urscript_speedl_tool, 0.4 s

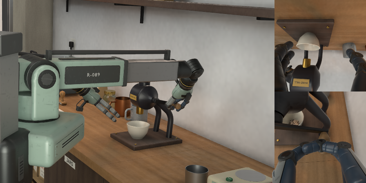R 179 452 1839, -19 77 61, 83 -21 52, 0, tips 0 -10 139, 12 -19 109, -12 14 149. L -94 501 1879, 65 68 33, -46 0 89, 114, tips 0 66 146, 12 -65 147, -12 -66 147. Camera 625, 1 21 98, 100 -5 0

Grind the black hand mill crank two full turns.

speedl(in_tool([0.101, -0.037, -0.128, 0.00, 0.00, 0.00]), a=5) # right
rq_move(255) # right
set_thumb([0.000, -0.018, 0.002]) # right
set_index([0.000, -0.025, -0.027]) # right
set_middle([0.000, 0.000, 0.000]) # right
speedl(in_tool([-0.001, 0.000, 0.003, 0.00, 0.00, 0.00]), a=5) # left
rq_move(24) # left
set_thumb([0.000, 0.000, 0.000]) # left
set_index([0.000, 0.000, 0.000]) # left
set_middle([0.000, 0.000, 0.000]) # left
